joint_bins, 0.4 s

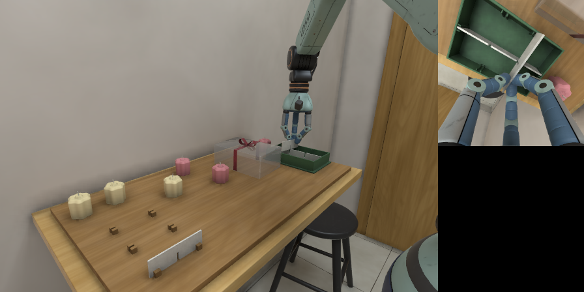R joints 36 38 86 10 54 -45, 425 -313 852, -5 8 -100, 100 6 -5, 0, tips 0 -9 147, 6 5 146, -6 4 146. Torso joints 225. Base. Camera -7 412 1086, 71 -64 -30, -67 -74 0

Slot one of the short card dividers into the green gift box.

123 123 140 115 109 142 0 128 128 128 128 128 128 128 128 128 128 128 128 128
